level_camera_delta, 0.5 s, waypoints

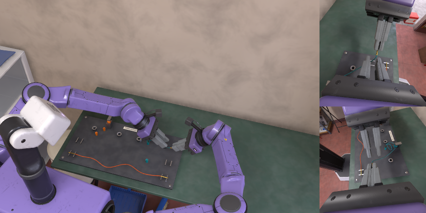R 111 1060 770, -69 70 18, 26 0 97, 3. L 61 1064 795, 68 71 -19, -26 0 -97, 18. Base. Camera 1196, 3 73 68, 100 -4 0

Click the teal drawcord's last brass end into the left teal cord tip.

R495500511500500499498 L500500500500500500500 B500500500
